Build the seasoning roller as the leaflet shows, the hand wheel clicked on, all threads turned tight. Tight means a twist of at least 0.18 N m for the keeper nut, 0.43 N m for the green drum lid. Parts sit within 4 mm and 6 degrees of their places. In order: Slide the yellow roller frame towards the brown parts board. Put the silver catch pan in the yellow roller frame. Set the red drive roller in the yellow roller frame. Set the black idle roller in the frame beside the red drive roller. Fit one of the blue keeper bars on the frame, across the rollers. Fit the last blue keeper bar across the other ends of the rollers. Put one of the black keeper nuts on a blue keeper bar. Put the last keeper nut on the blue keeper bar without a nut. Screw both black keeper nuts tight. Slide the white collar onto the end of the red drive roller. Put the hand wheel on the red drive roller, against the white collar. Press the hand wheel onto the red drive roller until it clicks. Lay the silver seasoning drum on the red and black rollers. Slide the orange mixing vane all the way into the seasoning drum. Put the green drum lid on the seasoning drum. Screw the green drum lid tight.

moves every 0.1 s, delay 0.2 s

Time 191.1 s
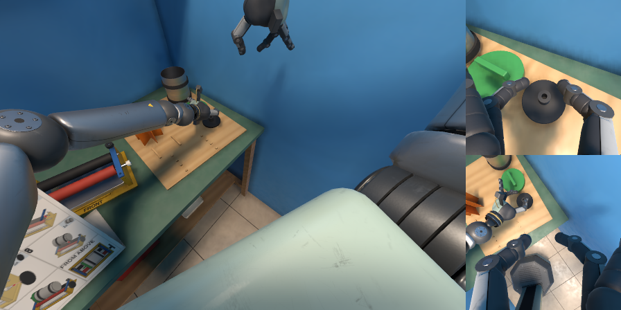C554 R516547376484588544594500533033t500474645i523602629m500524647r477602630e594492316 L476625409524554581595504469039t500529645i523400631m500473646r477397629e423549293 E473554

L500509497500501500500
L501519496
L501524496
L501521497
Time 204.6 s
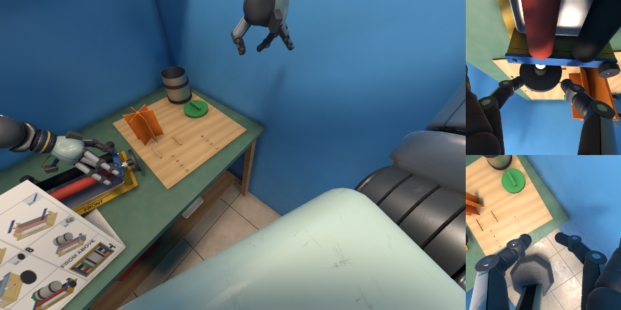C554 R516547376484588545594500533033t500474645i523602629m500524647r477602630e595492316 L400617335546584530445500584062t500540648i523405635m500460650r477404635e368545238 E473554

Lm500486497
hold
Li500501501
R499500499500501501500t500503500m500498500 L499498498500500501500t500500499i500503500m500502500r500502500
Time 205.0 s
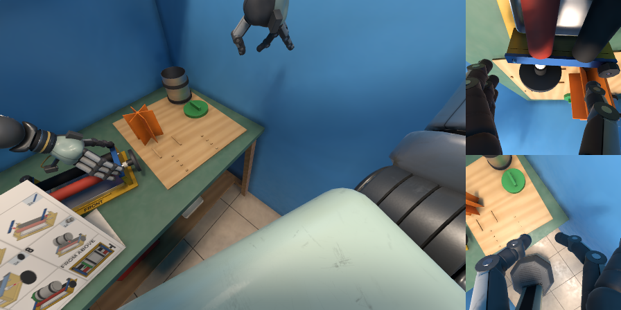C554 R516547376484588545594500533033t500474645i523602629m500524647r477602630e595492316 L400617335546584530445500584126t500573646i523426646m500428647r477425646e368545237 E473554

R491502497497505505500t500506500m500495500 L490492491497499504500t500496499i500506500m500506500r500506500
R481507495494511510500m500495500 L479485483495499508500t500492500i500509500m500508500r500509500
R468518492494517515500t500506500m500495500 L467483473493499511500t500490500i500510500m500510500r500510500
R459530489496520518500t500506500m500495500 L458485465491499512500t500490500i500510500m500510500r500510500e501476493
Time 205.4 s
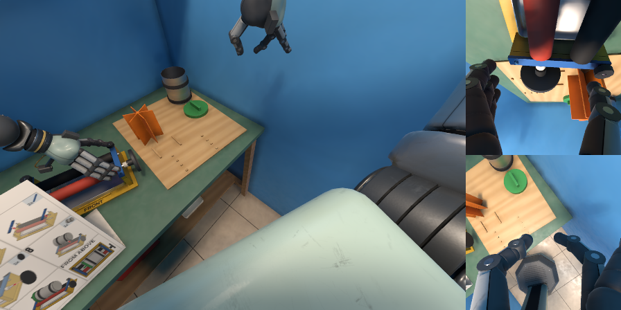C554 R513548375482589543596506527027t500477645i523602629m500521647r477602630e594492317 L397615332542586528444500583124t500572645i523431647m500431647r477430647e368544237 E473554

R455536488498521519500t500506500m500495500 L453491462490499514500t500492500i500510500m500510500r500510500e503468492
R455538488499520518500t500506500m500495500 L454498463490499514500t500493500i500511500m500510500r500511500e505466494
R456540488497518517500t500506500m500494500 L464508471492499512500t500494500i500511500m500510500r500511500e504480498
R456540489495516516500t500506500m500494500 L477515482494499509500t500493499i500511500m500510499r500511500e502495503
